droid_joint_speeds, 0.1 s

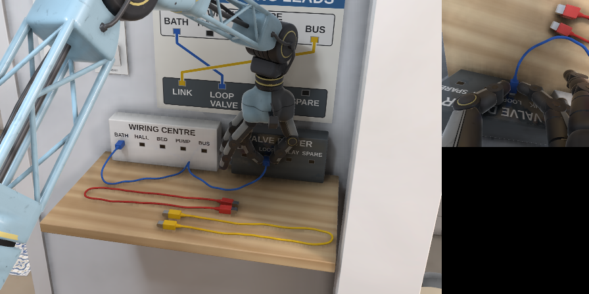R joints 11 41 -11 77 12 58 -128, 837 -238 72, 10 2 -99, -22 97 -1, 11, tips 0 -21 175, 30 95 176, 0 13 178, -30 95 176. Torso joints 334. Camera -243 -392 626, 87 21 -44, 24 -97 1

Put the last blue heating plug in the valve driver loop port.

[0.06, -0.16, 0.05, 0.30, 0.10, -0.32, -0.03, 0.94, 0.000, -0.026, 0.010, 0.000, 0.000, 0.000, 0.000, 0.041, 0.015, 0.000, 0.000, 0.000, 0.001]
